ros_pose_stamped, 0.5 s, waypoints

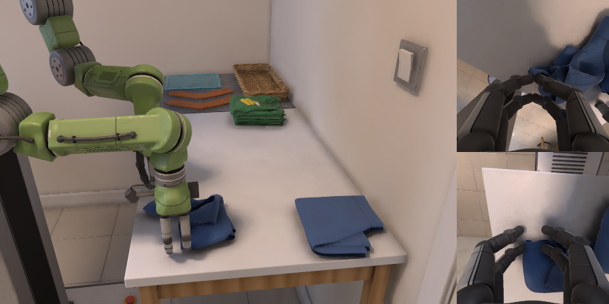R 347 -236 802, 1 0 -100, -7 100 0, 28, tips 19 -22 147, 18 22 146, -18 22 146, -18 -21 146. L 297 -45 833, -1 0 -100, 49 -87 -1, 0, tips 19 8 144, 18 -6 142, -18 -5 142, -18 5 142. Base. Camera 383 -891 1336, 10 89 -45, 99 -12 -1
right_pose: {position: {x: 0.3473, y: -0.2359, z: 0.8016}, orientation: {x: -0.033, y: 0.999, z: 0.000, w: 0.004}}
right_gripper: {position: 0.0280}
right_thumb: {thumb_x: 0.0185, thumb_y: -0.0219, thumb_z: 0.1465}
right_index: {index_x: 0.0184, index_y: 0.0220, index_z: 0.1465}
right_middle: {middle_x: -0.0184, middle_y: 0.0218, middle_z: 0.1464}
right_ring: {ring_x: -0.0184, ring_y: -0.0213, ring_z: 0.1462}
left_pose: {position: {x: 0.2970, y: -0.0451, z: 0.8327}, orientation: {x: -0.967, y: -0.254, z: 0.003, w: 0.002}}
left_gripper: {position: 0.0000}
left_thumb: {thumb_x: 0.0188, thumb_y: 0.0083, thumb_z: 0.1438}
left_index: {index_x: 0.0184, index_y: -0.0056, index_z: 0.1424}
left_middle: {middle_x: -0.0184, middle_y: -0.0048, middle_z: 0.1422}
left_ring: {ring_x: -0.0184, ring_y: 0.0047, ring_z: 0.1424}
base: {forward: 0.0000, left: 0.0000, turn_left: 0.000}

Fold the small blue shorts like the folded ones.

right_pose: {position: {x: 0.3472, y: -0.2362, z: 0.7984}, orientation: {x: -0.033, y: 0.999, z: 0.000, w: 0.004}}
right_gripper: {position: 0.0285}
right_thumb: {thumb_x: 0.0185, thumb_y: -0.0223, thumb_z: 0.1468}
right_index: {index_x: 0.0184, index_y: 0.0224, index_z: 0.1465}
right_middle: {middle_x: -0.0184, middle_y: 0.0221, middle_z: 0.1461}
right_ring: {ring_x: -0.0184, ring_y: -0.0216, ring_z: 0.1463}
left_pose: {position: {x: 0.2971, y: -0.0450, z: 0.8327}, orientation: {x: -0.967, y: -0.254, z: 0.003, w: 0.002}}
left_thumb: {thumb_x: 0.0188, thumb_y: -0.0145, thumb_z: 0.1302}
left_index: {index_x: 0.0184, index_y: 0.0250, index_z: 0.1222}
left_middle: {middle_x: -0.0184, middle_y: 0.0251, middle_z: 0.1221}
left_ring: {ring_x: -0.0184, ring_y: -0.0253, ring_z: 0.1222}
base: {forward: 0.0001, left: 0.0001, turn_left: 0.000}
